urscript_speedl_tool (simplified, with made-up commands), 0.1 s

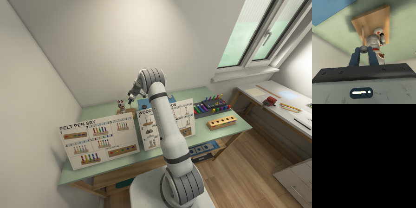R -235 624 703, -47 88 6, -13 0 -99, 21. Base. Camera 755, 0 68 73, 100 0 0

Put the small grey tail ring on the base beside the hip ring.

speedl(in_tool([0.046, -0.003, 0.069, 0.00, 0.00, 0.00]), a=5)
rq_move(226)
set_base([0.000, 0.000, 0.00])
